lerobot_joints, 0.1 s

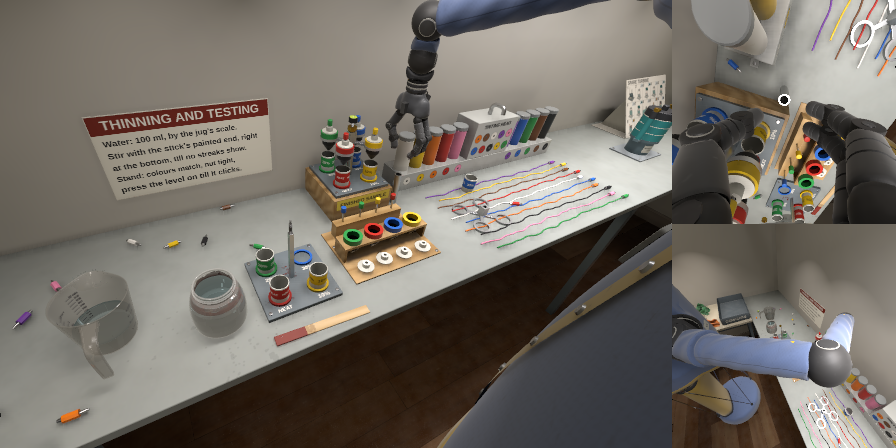R joints 111 50 -129 89 -68 13 -61, 813 -500 216, 0 -1 -100, -99 -12 0, 54, tips 0 -39 177, 15 38 178, -15 38 178. Torso joints 826. Base. Camera 154 286 695, 60 -49 -63, -58 -81 7
{"j1.pos": 110.6, "j2.pos": 50.4, "j3.pos": -128.6, "j4.pos": 88.5, "j5.pos": -68.1, "j6.pos": 12.9, "j7.pos": -60.7, "grip.pos": 35, "thumb_x.pos": 0.0, "thumb_y.pos": -38.7, "thumb_z.pos": 176.8, "index_x.pos": 15.2, "index_y.pos": 37.8, "index_z.pos": 178.2, "middle_x.pos": -15.2, "middle_y.pos": 37.6, "middle_z.pos": 177.9, "t1.pos": 825.9, "forward.pos": 0.0, "left.pos": 0.0, "turn_left.pos": 0.0}

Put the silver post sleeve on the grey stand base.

{"j1.pos": 106.0, "j2.pos": 50.7, "j3.pos": -126.8, "j4.pos": 87.6, "j5.pos": -65.9, "j6.pos": 10.1, "j7.pos": -61.1, "grip.pos": 36, "thumb_x.pos": 0.0, "thumb_y.pos": -39.6, "thumb_z.pos": 176.7, "index_x.pos": 15.2, "index_y.pos": 37.9, "index_z.pos": 178.1, "middle_x.pos": -15.2, "middle_y.pos": 37.5, "middle_z.pos": 177.9, "t1.pos": 827.0, "forward.pos": 0.0, "left.pos": 0.0, "turn_left.pos": 0.0}
